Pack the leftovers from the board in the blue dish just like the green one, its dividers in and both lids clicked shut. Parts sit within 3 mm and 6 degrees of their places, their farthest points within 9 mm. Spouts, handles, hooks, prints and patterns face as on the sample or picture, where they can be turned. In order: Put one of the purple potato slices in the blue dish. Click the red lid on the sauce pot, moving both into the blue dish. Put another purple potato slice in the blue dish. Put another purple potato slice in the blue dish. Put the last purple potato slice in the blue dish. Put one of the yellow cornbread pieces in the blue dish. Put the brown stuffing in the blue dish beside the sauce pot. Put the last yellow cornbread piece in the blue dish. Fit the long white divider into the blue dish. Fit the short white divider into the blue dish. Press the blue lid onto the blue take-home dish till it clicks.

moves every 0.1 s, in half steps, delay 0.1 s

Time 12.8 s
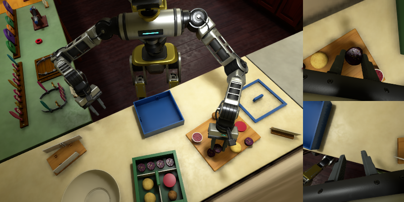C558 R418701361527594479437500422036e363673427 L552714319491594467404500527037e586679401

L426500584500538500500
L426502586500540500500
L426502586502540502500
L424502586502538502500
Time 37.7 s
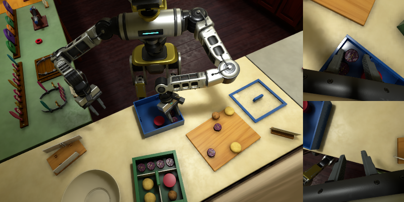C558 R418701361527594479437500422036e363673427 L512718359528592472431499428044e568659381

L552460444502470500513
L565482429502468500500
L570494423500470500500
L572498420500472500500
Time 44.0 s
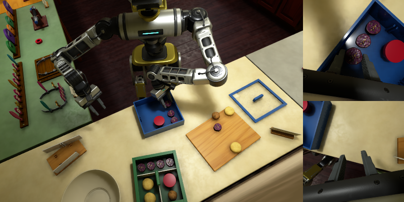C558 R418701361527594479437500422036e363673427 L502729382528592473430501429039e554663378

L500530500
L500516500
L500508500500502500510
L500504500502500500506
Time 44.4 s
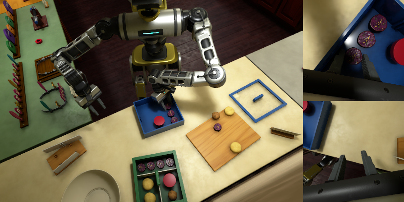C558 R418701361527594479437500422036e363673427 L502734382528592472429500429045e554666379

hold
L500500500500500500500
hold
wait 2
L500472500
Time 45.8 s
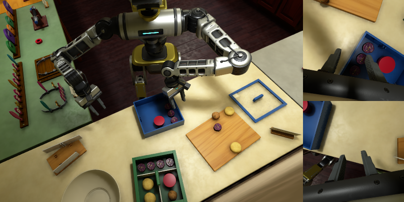C558 R418701361527594479437500422036e363673427 L521713372521593471419500441057e580648386

L591500451504514502500
L590500449504514502500
L588500449502516502500
L588500449502516502500
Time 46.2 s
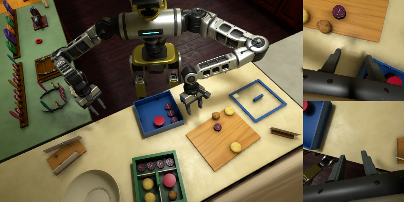C558 R418701361527594479437500422036e363673427 L541713361516595472413500450057e598646401

L589500451502516502500
L587504451502516502500
L581508454502518502500e525494538
L562518465502514502500
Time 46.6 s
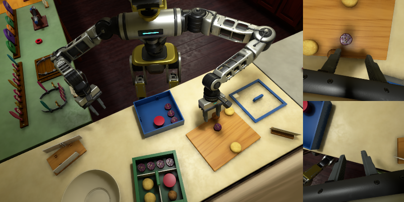C558 R418701361527594479437500422036e363673427 L559714350511595472408500461057e605645412

L541522479502508500500
L519516491
hold
hold
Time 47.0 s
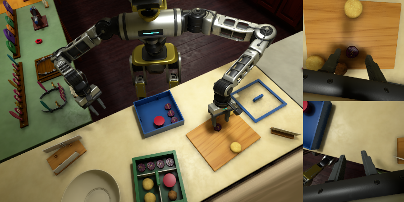C558 R418701361527594479437500422036e363673427 L565717347510596473407500465057e606646414

L500500500
L500504500
L500526500500502500500
L498550502
L500562502
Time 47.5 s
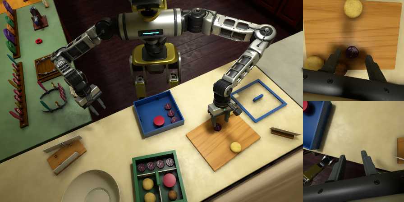C558 R418701361527594479437500422036e363673427 L565721348510596473406500465057e606648413

L500558500
L500540500
L500524500
L500510500
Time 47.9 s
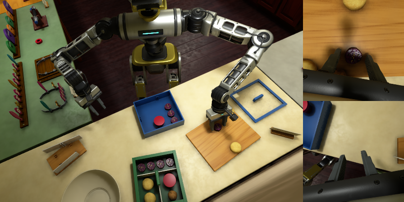C558 R418701361527594479437500422036e363673427 L565731348510596473406500465057e605651411

L500504500
hold
hold
L500500500500500500476
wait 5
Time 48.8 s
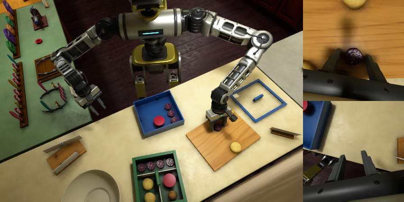C558 R418701361527594479437500422036e363673427 L565732348510596473406500465057e604652411

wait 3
L500500500500500500494
hold
hold
L498470500
L494438502e507472508
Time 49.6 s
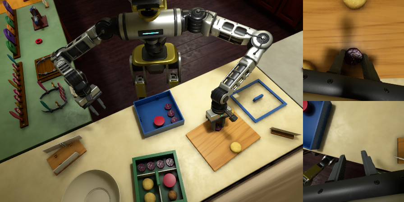C558 R418701361527594479437500422036e363673427 L565732348510596473406500465038e605651412

L479418510
L457420519
L430450529
L409482539
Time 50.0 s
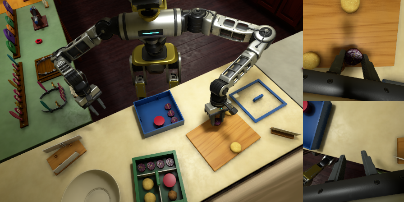C558 R418701361527594479437500422036e363673427 L558715350510596472406500465038e604646411

L401498547
L402500551e460502445
L404502555e452502441
L406500559e443508440
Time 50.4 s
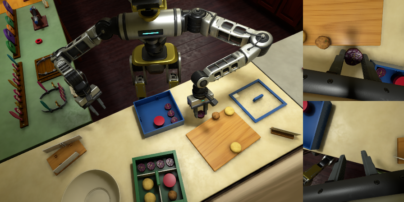C558 R418701361527594479437500422036e363673427 L537714361510596472406500465038e596646399

L408500563e437512440
L411500567e425512439
L413502571
L417500572
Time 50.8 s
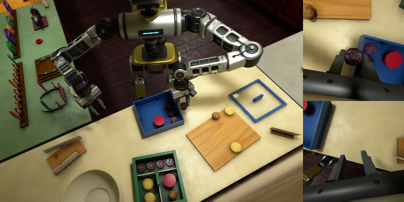C558 R418701361527594479437500422036e363673427 L515715377510596473406500465038e580649386

L421500574
L427504572
L446518556
L468526534
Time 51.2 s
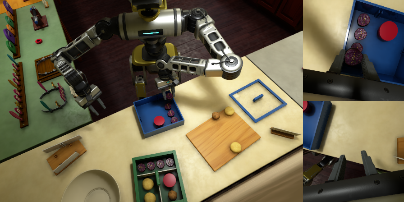C558 R418701361527594479437500422036e363673427 L501715390510596472406500466038e560655378

L487520515
hold
L500500500500502500500
L500500500
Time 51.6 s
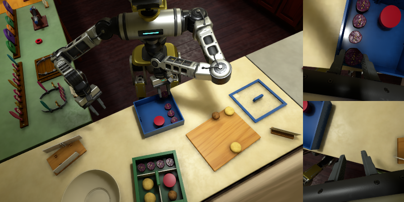C558 R418701361527594479437500422036e363673427 L498719393510596473406500465038e558658377

L500504500500500500508
L502520500500500500500
L502536498e502512502
L502544498
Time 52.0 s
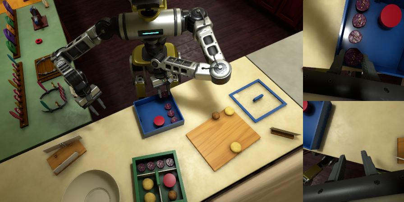C558 R418701361527594479437500422036e363673427 L498722393510596473406500466039e558659378

L500542500
L500536502
L500528500
L500524500
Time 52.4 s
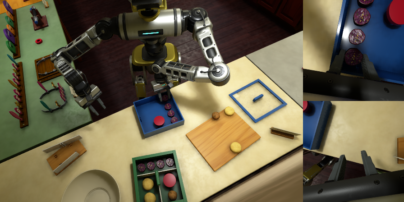C558 R418701361527594479437500422036e363673427 L499730393510596473406500466039e557663379

L500522500
L500516500
L500508500500500500510
L500504500500500500504
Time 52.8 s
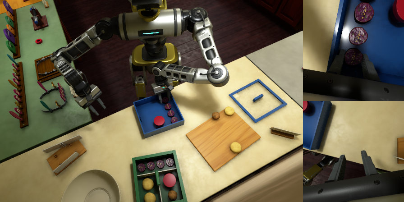C558 R418701361527594479437500422036e363673427 L498734393510596473406500466039e557665379

hold
hold
hold
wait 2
L500470500
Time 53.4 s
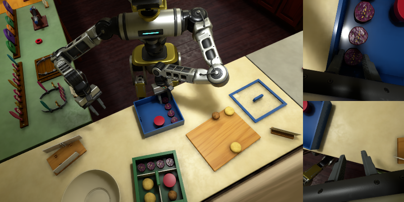C558 R418701361527594479437500422036e363673427 L498734393510596473406500466043e557666379

L502438500e503464492
L506416494e509448491
L515410483e524442496
L537432459e559446510
